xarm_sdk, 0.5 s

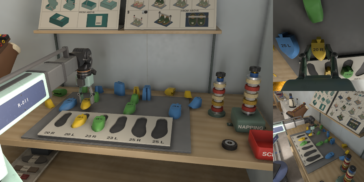R 604 343 52, 0 0 -100, 51 -86 0, 45. Base. Camera 38 -641 532, 63 68 -37, 73 -68 -2
arm.set_servo_cartesian([603.9, 342.6, 52.3, 180.0, -0.2, 30.7])
arm.set_gripper_position(395)
base.move(0.0, 0.0, 0.0)

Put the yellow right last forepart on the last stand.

arm.set_servo_cartesian([488.6, 306.4, 67.8, 180.2, 0.4, 35.1])
arm.set_gripper_position(293)
